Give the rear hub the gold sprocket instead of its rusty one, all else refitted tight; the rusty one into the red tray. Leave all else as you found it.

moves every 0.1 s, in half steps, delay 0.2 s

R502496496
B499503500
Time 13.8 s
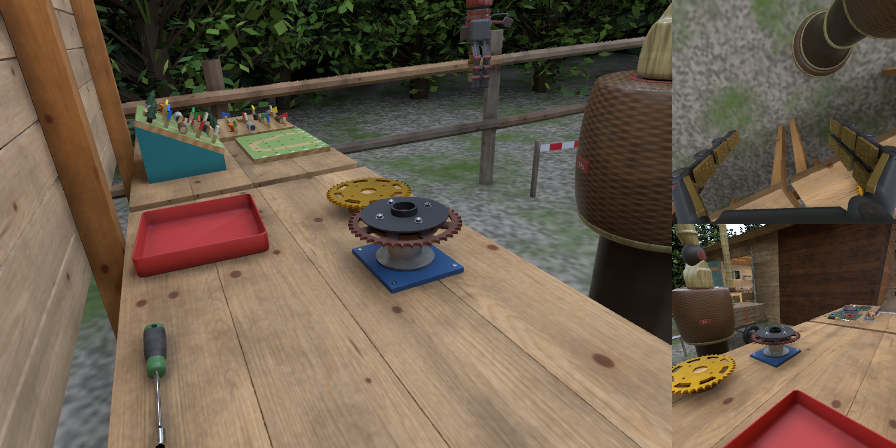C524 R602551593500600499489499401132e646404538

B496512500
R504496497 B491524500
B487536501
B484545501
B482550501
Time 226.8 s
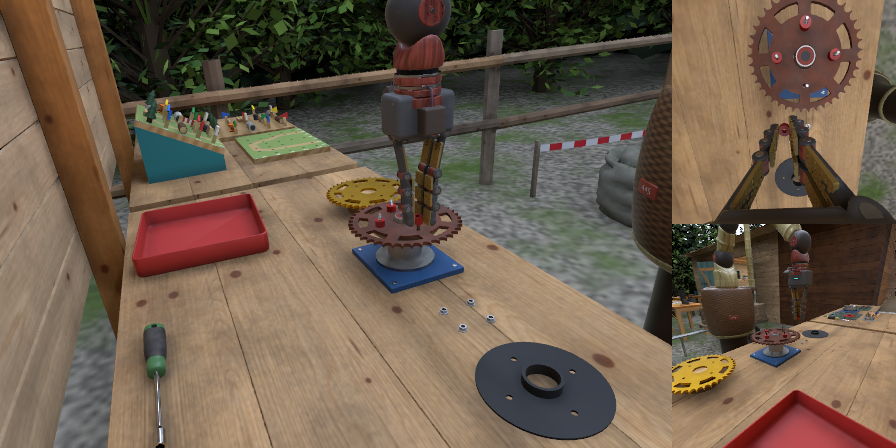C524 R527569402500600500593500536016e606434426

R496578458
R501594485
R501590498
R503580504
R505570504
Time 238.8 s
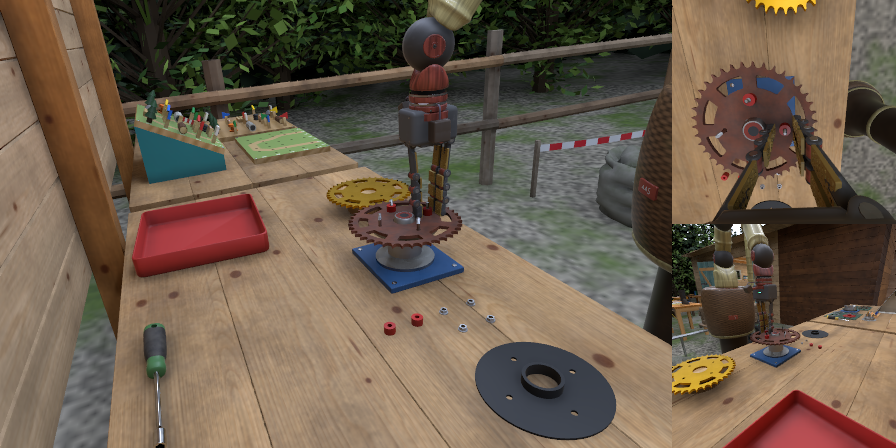C524 R539581442501600499593500536027e607431447

hold
hold
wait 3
R501484503
R501472503
R501460503
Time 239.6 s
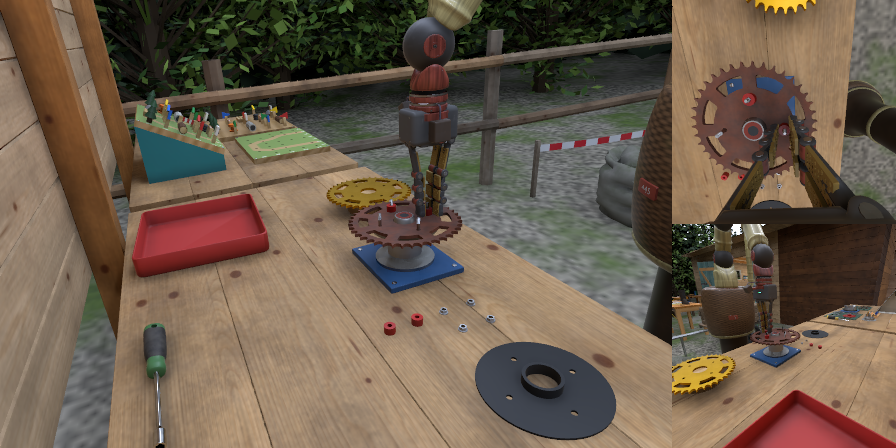C524 R539581442501600499593500536016e607431447

R502456501
R502454492
R500456478
R496468449
R492482421
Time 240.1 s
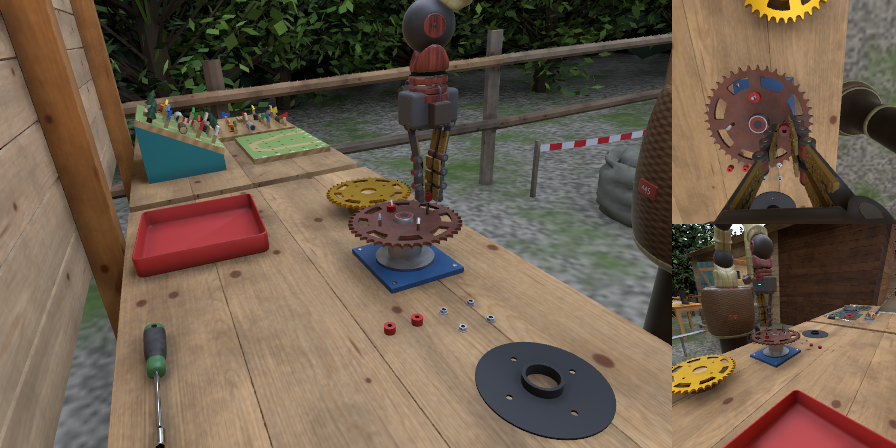C524 R538572441500600499593500536016e611425446

R489492399
R486496391
R485496388
R487496389
R487494389
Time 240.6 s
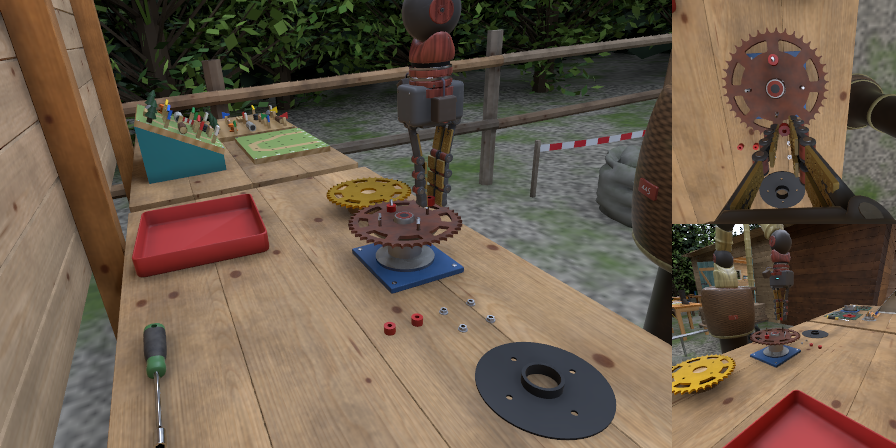C524 R535569419501600500593499536016e610428433

R487496389
R487498389
R488508392
R491538413
R494570439
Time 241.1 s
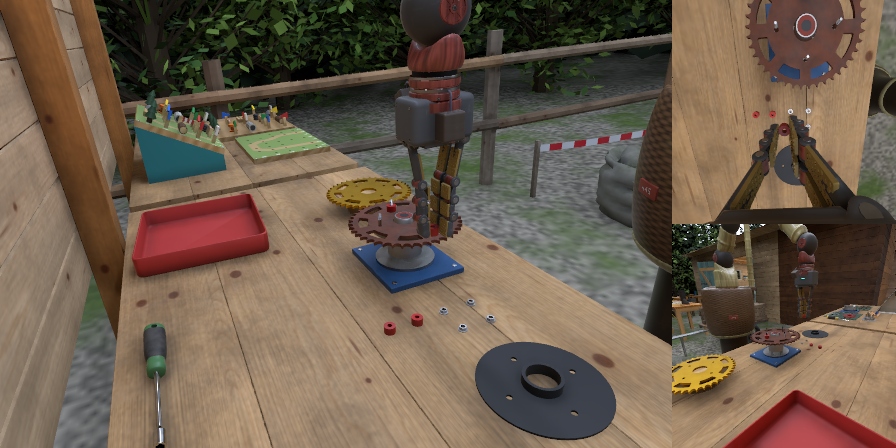C524 R531569391501600500593499536016e608435419

R500594473
R501594494
R503586504
R502576505
R503562504
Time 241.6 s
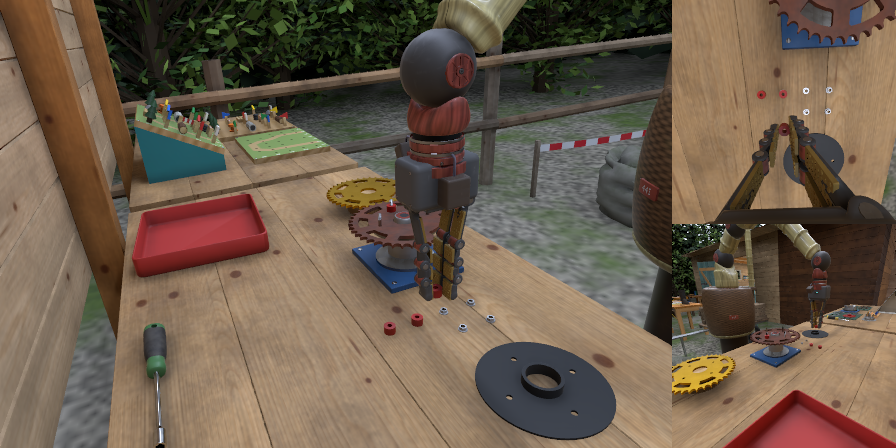C524 R529588379501600500593499536016e602451412

R503550504
R504534502499500502500
R504522502499500502512
R501508503
R501500503
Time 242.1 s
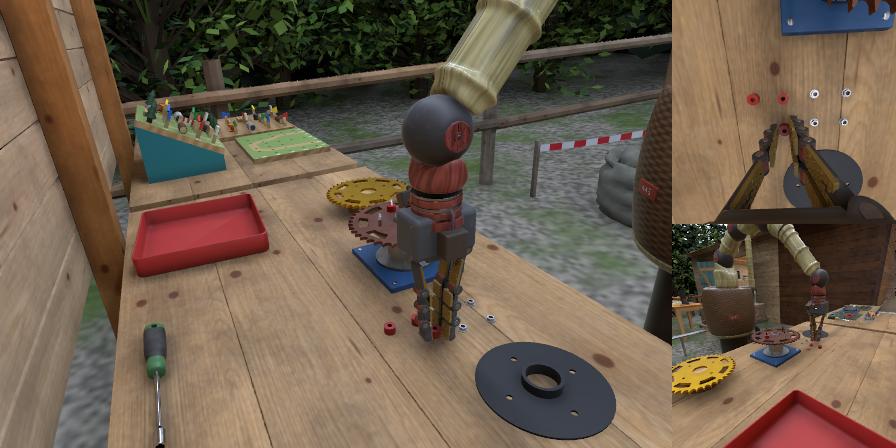C524 R530603380501600500593499536016e599459411

hold
hold
hold
hold
hold
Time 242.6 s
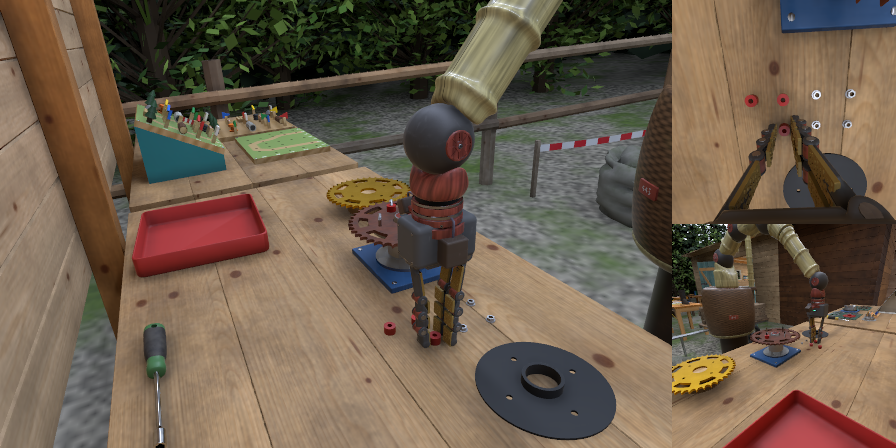C524 R529604380500600499593500536028e599460411

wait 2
R504474502
R504450502
R501422503
R505408504
R501392503
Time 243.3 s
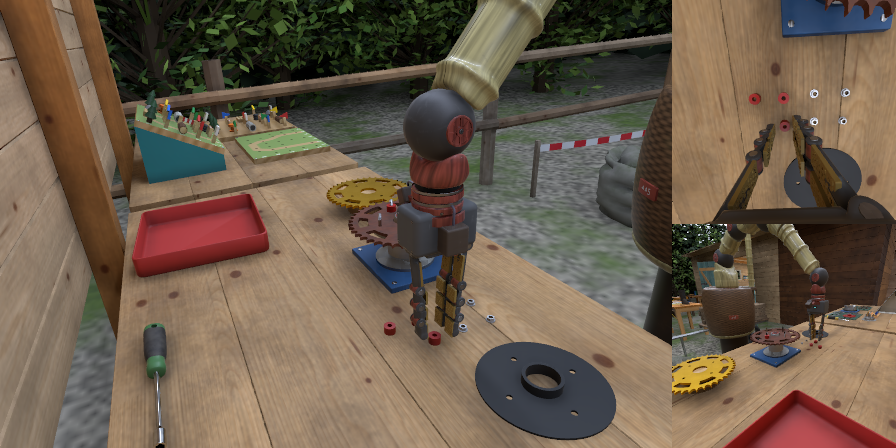C524 R530596380500600499593500536028e601454412

R501384507
R499392526
R496412554
R494448586
R492480609
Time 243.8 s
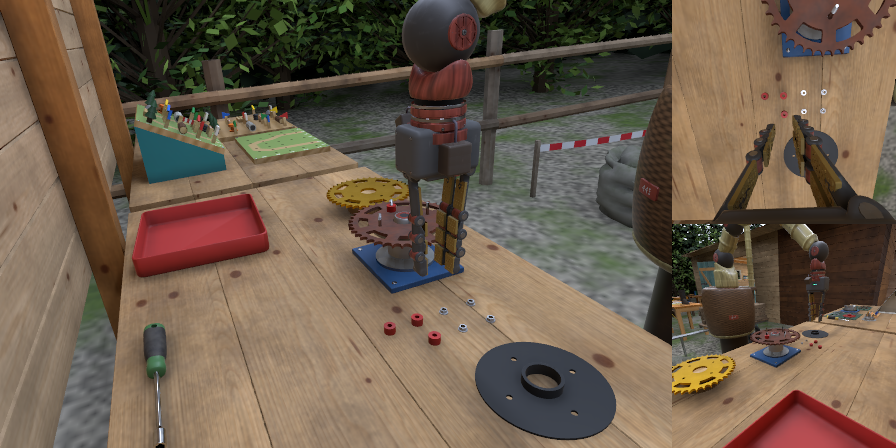C524 R529571384500600499593501536028e607436417

R491498620
R488498621
R491496620
R493498621
R491496620
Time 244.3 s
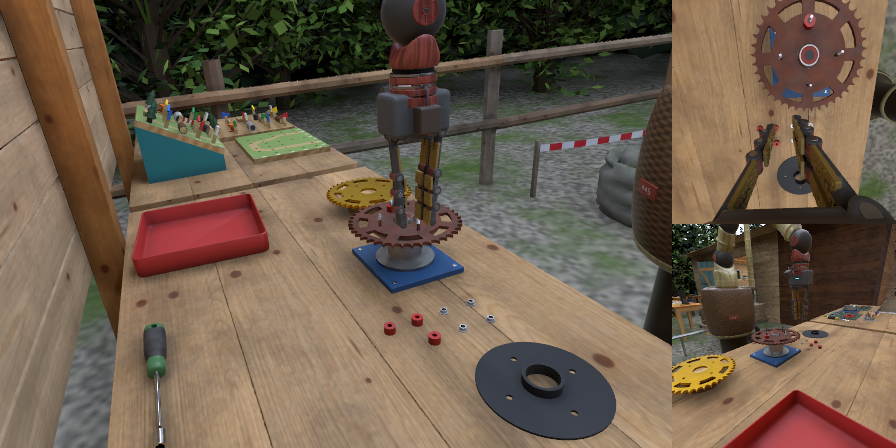C524 R526569413500600498593500536028e606432432

R491498620
R491498616
R493502607
R494516586
R496532563
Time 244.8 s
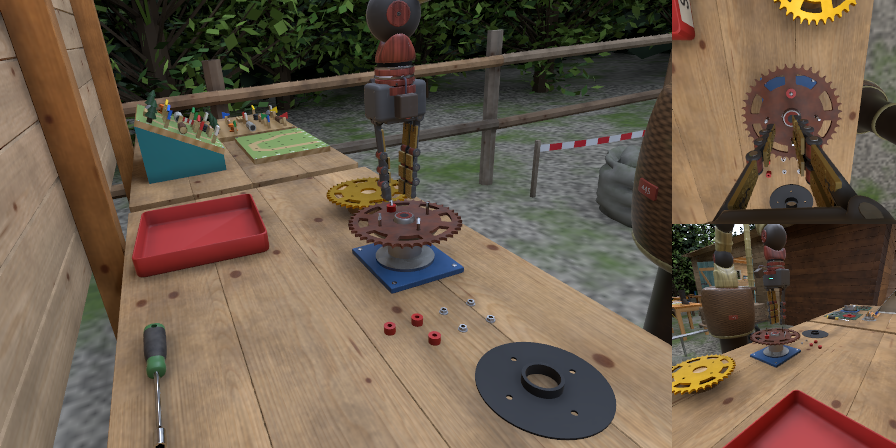C524 R523569441500600498593500536028e604432447

R500544533
R500544513
R504536502
R502524501
R502510501
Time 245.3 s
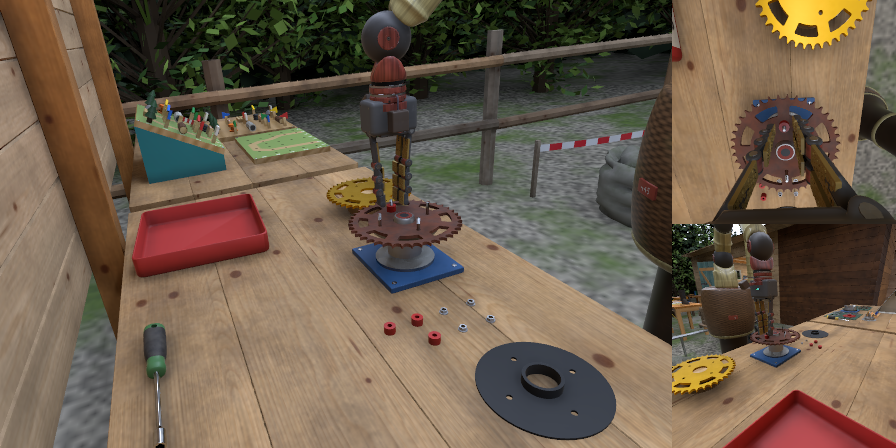C524 R522579450501600499593500536028e601437451

hold
hold
R504496502500500500484
hold
hold
hold
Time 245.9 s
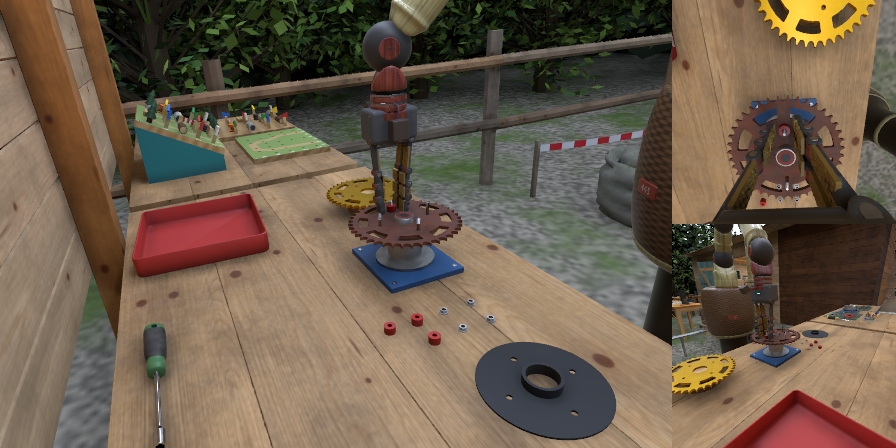C524 R522581450500600499593500536028e600439451

hold
hold
hold
hold
hold
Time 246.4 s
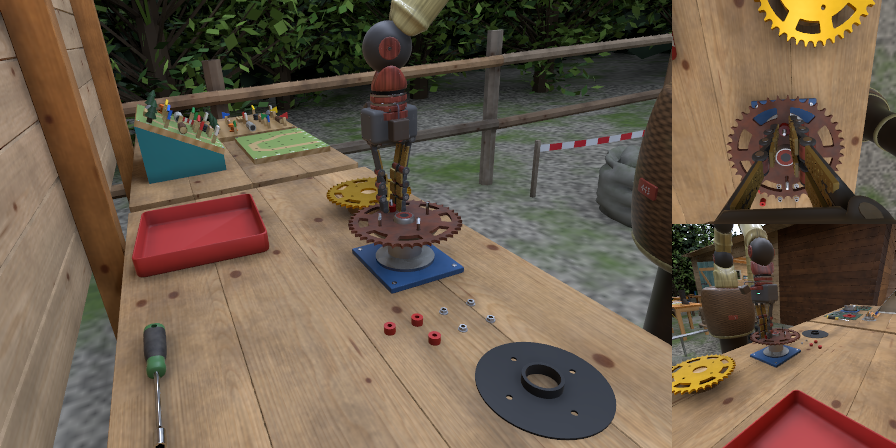C524 R522581450500600499593500536016e600439451

hold
R502486501
R504474502
R501460503
R504456502
R502452492
R500456478
R498468448
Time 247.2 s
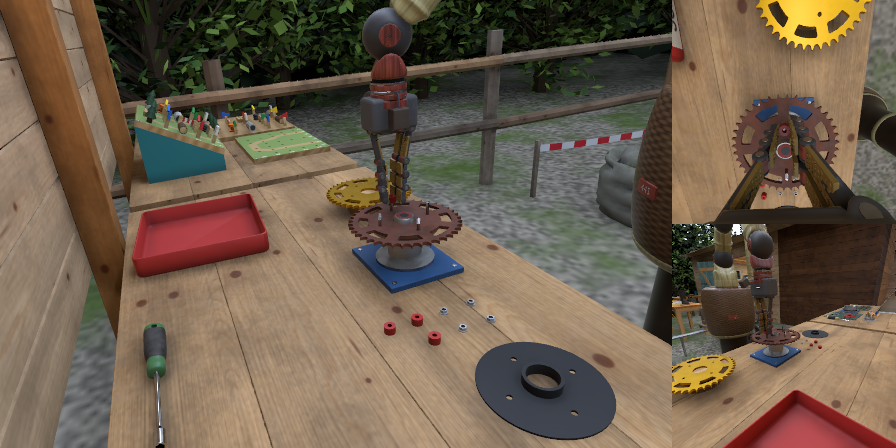C524 R522574450500600499593500536016e603434451

R498482421
R498492399
R498496390
R495494386
R497496387
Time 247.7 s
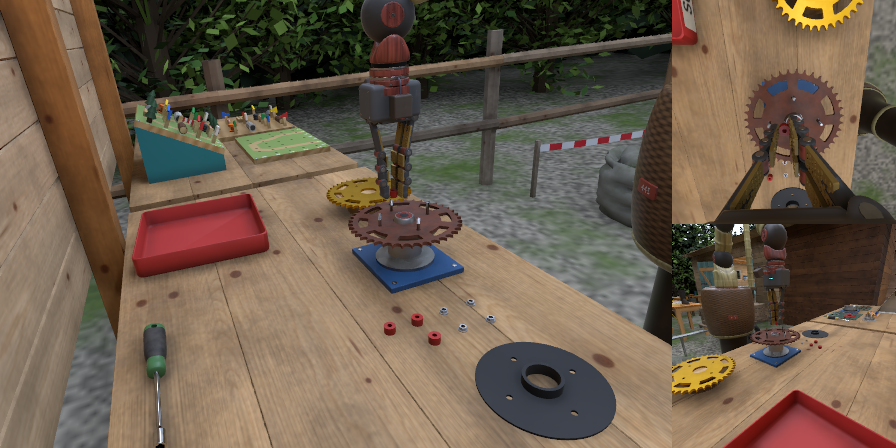C524 R521569432501600500593500536016e603433440

R497494387
R498496388
R497496387
R497494387
R498498388
